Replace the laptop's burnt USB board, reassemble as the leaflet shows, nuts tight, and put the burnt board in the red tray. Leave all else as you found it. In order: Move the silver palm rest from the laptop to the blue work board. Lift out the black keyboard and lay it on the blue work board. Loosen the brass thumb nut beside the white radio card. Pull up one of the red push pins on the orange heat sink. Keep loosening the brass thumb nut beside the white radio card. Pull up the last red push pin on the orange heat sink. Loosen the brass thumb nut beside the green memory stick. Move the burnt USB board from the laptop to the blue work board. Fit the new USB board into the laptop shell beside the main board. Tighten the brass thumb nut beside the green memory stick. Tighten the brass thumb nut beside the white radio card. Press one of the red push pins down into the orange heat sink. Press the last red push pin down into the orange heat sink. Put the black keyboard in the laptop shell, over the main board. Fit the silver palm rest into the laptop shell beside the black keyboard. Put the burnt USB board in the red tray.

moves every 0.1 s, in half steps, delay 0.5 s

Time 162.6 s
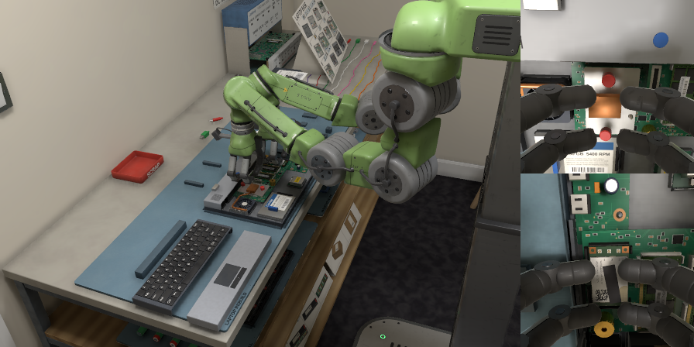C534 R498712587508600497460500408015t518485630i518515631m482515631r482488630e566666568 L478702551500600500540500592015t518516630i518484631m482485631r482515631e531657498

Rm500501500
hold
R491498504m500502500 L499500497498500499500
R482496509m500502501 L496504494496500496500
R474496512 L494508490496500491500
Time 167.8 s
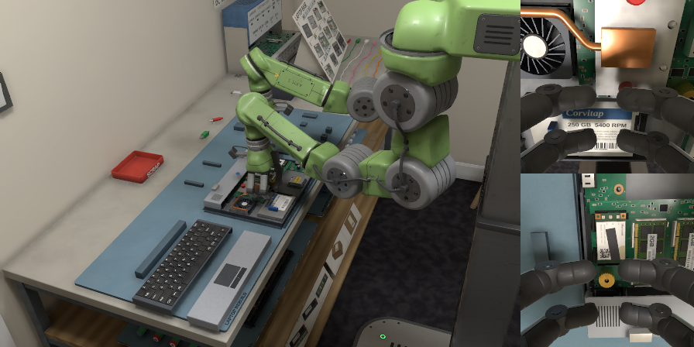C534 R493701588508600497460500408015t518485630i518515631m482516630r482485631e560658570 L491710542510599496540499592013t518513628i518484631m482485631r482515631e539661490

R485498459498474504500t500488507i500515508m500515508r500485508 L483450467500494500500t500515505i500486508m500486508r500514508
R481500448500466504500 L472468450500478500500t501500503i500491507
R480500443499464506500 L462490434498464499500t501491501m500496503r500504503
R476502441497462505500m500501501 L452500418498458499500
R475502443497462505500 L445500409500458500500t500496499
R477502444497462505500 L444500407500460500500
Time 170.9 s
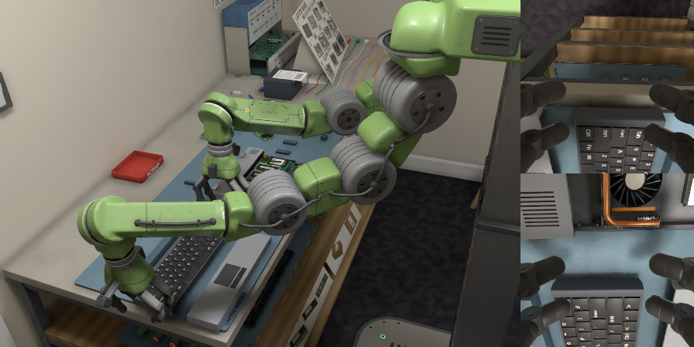C534 R463702521495599489592500461060t518462639i518538639m482538638r482462639e541652544 L428702438506599511408501540060t518538638i518462639m482462639r482538639e499648450

L506496505
hold
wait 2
R489510508e483502503 L491510504e484506501
R479524514499500497500 L481526511499500497500
R484538510 L487540513
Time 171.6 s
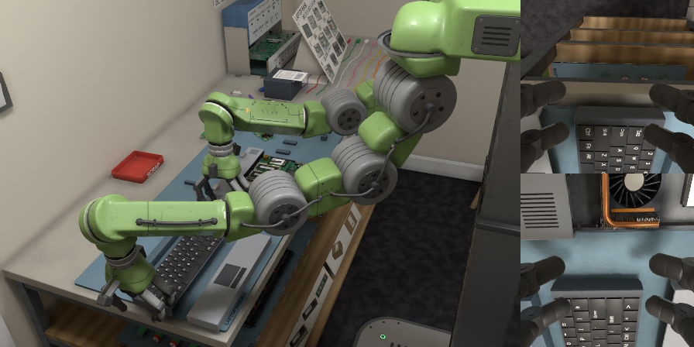C534 R464702521495599489592500460060t518462639i518538639m482538638r482462639e542652544 L428702439505599511408500540060t518538638i518462639m482462639r482538639e500649451

R490542502 L497542510
R502538496 L509538509
R504520493 L509520509
R499508488 L510506512
R496500485 L512500517
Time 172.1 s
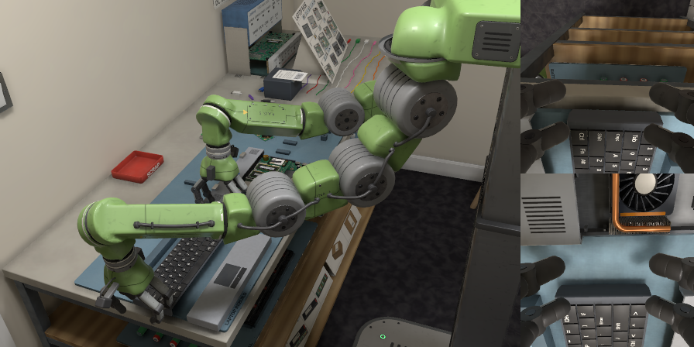C534 R461706522496599489592499461060t518462639i518538639m482538638r482462639e539652545 L426705440506599511408501540060t518538638i518462639m482462639r482538639e497650451

R496492487 L510492516
R497482487 L507482517
R498464486 L509470518
R503452490 L512462522
R512452506 L520464539
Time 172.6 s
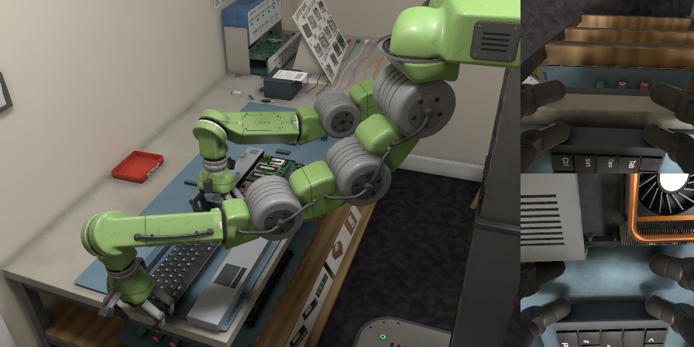C534 R459713521497599489592499460060t518462639i518538639m482538638r482462639e537653544 L426713442506599511408502540060t518538638i518462639m482462639r482538639e498653452

R523462525 L533474559
R533478541 L543486575503500499500
R538488553m500500501 L546496586m500499500
R540492554 L547502589
R540494554 L546502586
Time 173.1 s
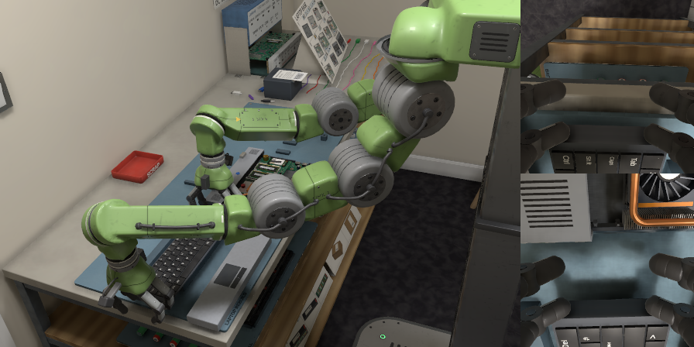C534 R459709521497599489592499460060t518462639i518538639m482538638r482462639e537651544 L426707443505599509408501540060t518538638i518462639m482462639r482538639e499652453

R538494553 L546502586
R540494554 L549502585
R540494554r500501500e514506512 L548502587r500501500e537508530
R540496554 L548500587
R540496554m500501500 L548500587
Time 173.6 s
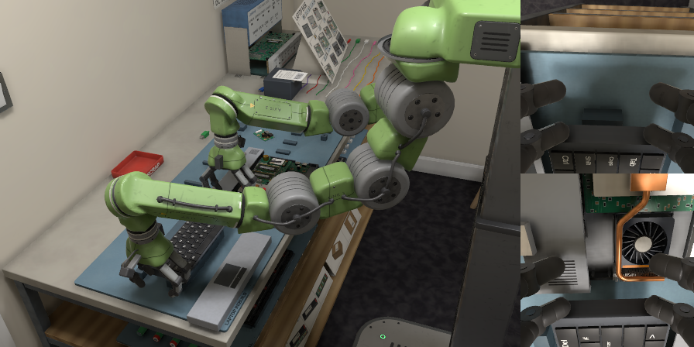C534 R467704535496599489592500460060t518462639i518538639m482538639r482462639e546656551 L435703458504600509408500540060t518538638i518462639m482462639r482538639e507657461

R540498554 L549502585
R540496554 L549500585
R538496553499500502500 L549500585r500502501
R540496554 L549500585505500498500m500501501
R540496554m500502500 L548498587
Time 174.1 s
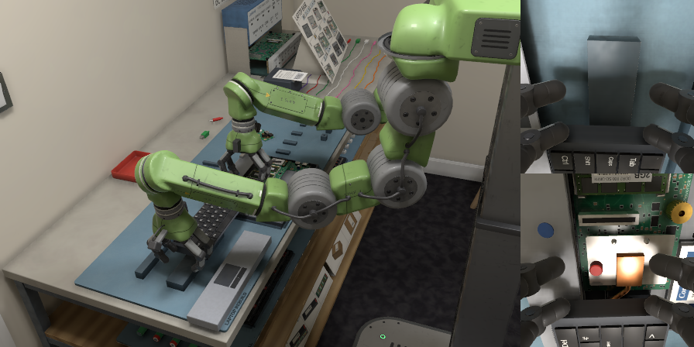C534 R478704554496599489592499460061t518462639i518538639m482537639r482461639e555660559 L445704476504600509408500540060t518538638i518462639m482462638r482537638e517661468

R538496553r500502499 L549498585
R538496553 L549500585
R539498551 L549500585503500499500r500502500
R537498550 L548500582m500501500
R532502543 L544502576r500503500
